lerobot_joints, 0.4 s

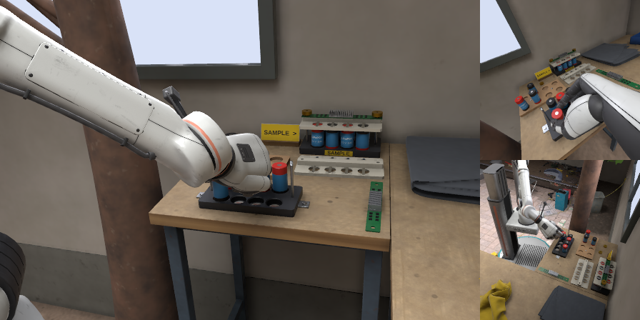R joints 67 -12 140 66 54 -65, 432 -277 77, 63 44 -64, 56 -83 -2, 13, tips 21 42 176, 22 88 178, 9 64 89, -14 61 79, -31 59 72. Torso joints 363. Base. Camera -345 -410 438, 91 11 -39, 9 -99 -7
{"j1.pos": 66.6, "j2.pos": -11.5, "j3.pos": 140.2, "j4.pos": 66.3, "j5.pos": 53.8, "j6.pos": -65.1, "grip.pos": 10, "thumb_x.pos": 21.1, "thumb_y.pos": 41.8, "thumb_z.pos": 176.4, "index_x.pos": 22.0, "index_y.pos": 88.5, "index_z.pos": 177.8, "middle_x.pos": 9.5, "middle_y.pos": 64.3, "middle_z.pos": 88.6, "ring_x.pos": -14.5, "ring_y.pos": 61.3, "ring_z.pos": 79.2, "little_x.pos": -31.3, "little_y.pos": 59.3, "little_z.pos": 72.0, "t1.pos": 363.4, "forward.pos": 0.0, "left.pos": 0.0, "turn_left.pos": 0.0}

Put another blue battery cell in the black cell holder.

{"j1.pos": 66.6, "j2.pos": -11.4, "j3.pos": 140.4, "j4.pos": 66.7, "j5.pos": 53.7, "j6.pos": -65.6, "grip.pos": 0, "thumb_x.pos": 22.6, "thumb_y.pos": 57.3, "thumb_z.pos": 172.4, "index_x.pos": 24.4, "index_y.pos": 74.0, "index_z.pos": 173.4, "middle_x.pos": 9.4, "middle_y.pos": 63.5, "middle_z.pos": 89.2, "ring_x.pos": -14.8, "ring_y.pos": 61.8, "ring_z.pos": 78.9, "little_x.pos": -30.7, "little_y.pos": 59.2, "little_z.pos": 72.0, "t1.pos": 363.4, "forward.pos": 0.0, "left.pos": 0.0, "turn_left.pos": 0.0}
